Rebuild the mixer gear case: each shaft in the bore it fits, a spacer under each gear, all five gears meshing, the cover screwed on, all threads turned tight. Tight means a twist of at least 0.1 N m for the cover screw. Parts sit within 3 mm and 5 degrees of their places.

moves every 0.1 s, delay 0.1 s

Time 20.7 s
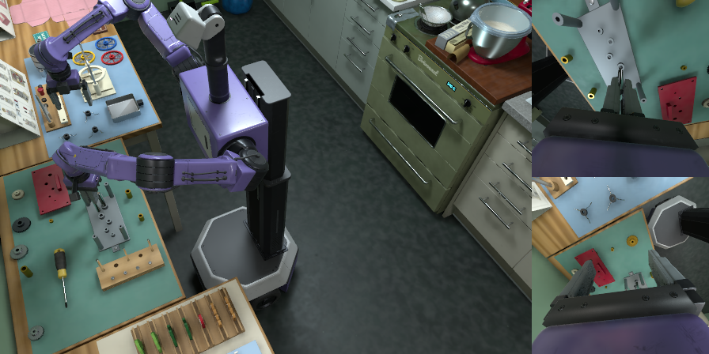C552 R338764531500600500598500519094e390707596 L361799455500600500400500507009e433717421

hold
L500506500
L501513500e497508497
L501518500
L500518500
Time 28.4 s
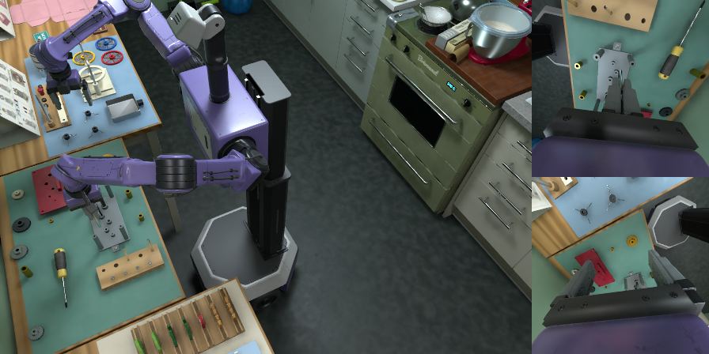C552 R338764531500600500598500519094e390707596 L370788435500600499410500456007e447707412

L495528537
L497523524
L499515511
hold
hold
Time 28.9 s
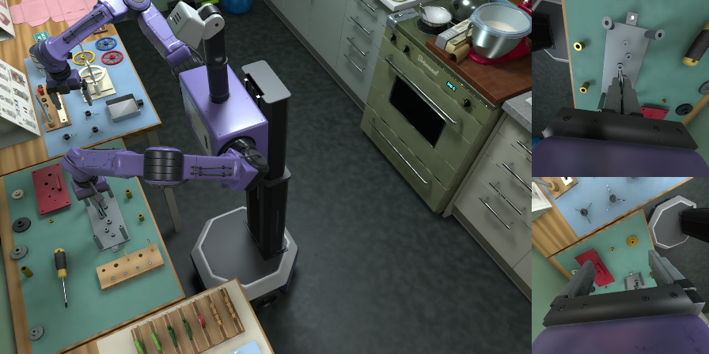C552 R338764531500600500598500519094e390707596 L369799450500600500410500456007e439710419

hold
hold
hold
L500507500
L501513500
L501518499
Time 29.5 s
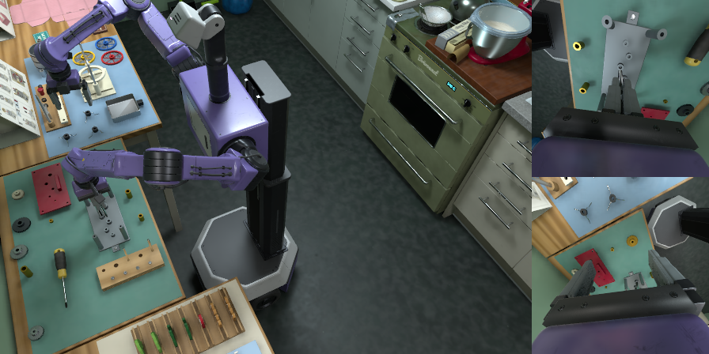C552 R338764531500600500598500519094e390707596 L369800450500600500410500456007e439710419

L501517500
L500514499
L500510500
hold
hold
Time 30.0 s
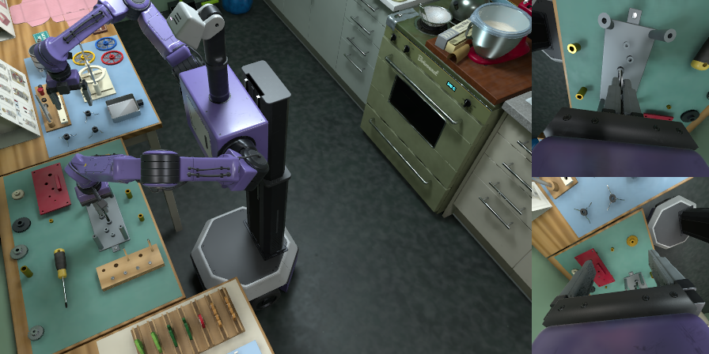C552 R338764531500600500598500519094e390707596 L369806450500600500410500456007e437712419

L500501500
hold
hold
hold
L501502500
L501504500
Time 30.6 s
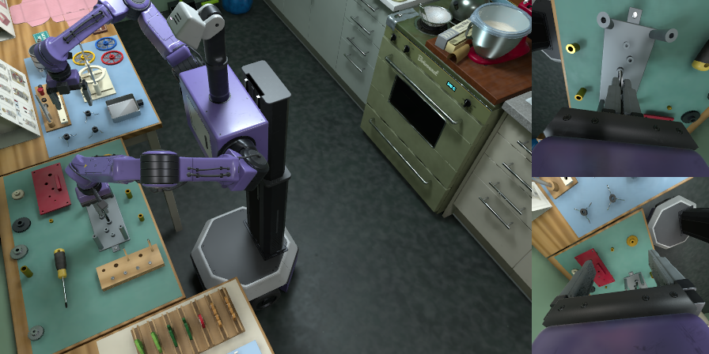C552 R338764531500600500598500519094e390707596 L369807450500600500410500456007e437713419

L501505500
L500505500
L500504500
hold
hold
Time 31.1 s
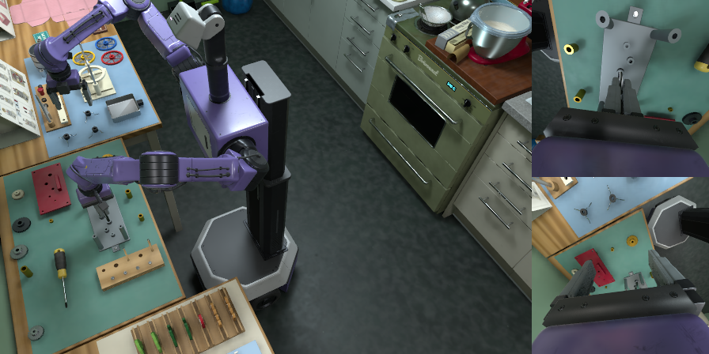C552 R338764531500600500598500519094e390707596 L369809450500600500410500456007e436713419

hold
L500500500500500500514
hold
hold
hold
L501500500
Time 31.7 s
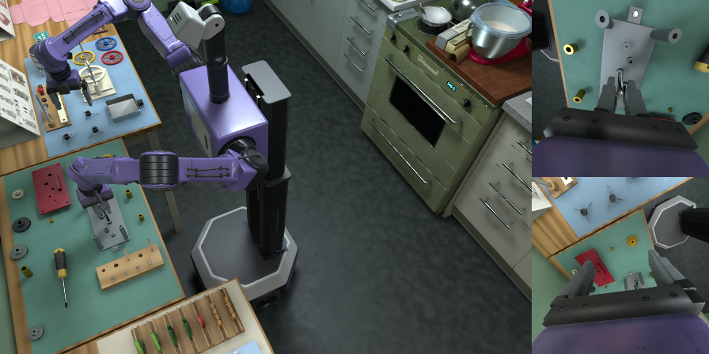C552 R338764531500600500598500519094e390707596 L369809450500600500410500456021e436713419

hold
hold
hold
hold
L500492500
L500484499500500500503
